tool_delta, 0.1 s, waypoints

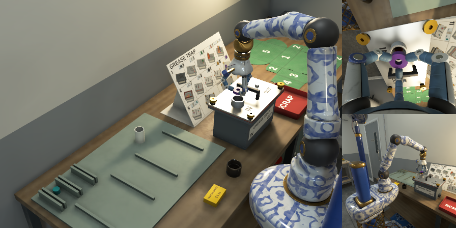R 256 823 1285, 0 100 -1, -22 1 97, 33, tips 0 -25 132, 21 11 132, -21 12 131. Base. Camera 1057, 0 59 81, 100 1 0

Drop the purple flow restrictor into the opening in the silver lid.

R498502509499499500485t500509495i489493493m510494495 B500499500
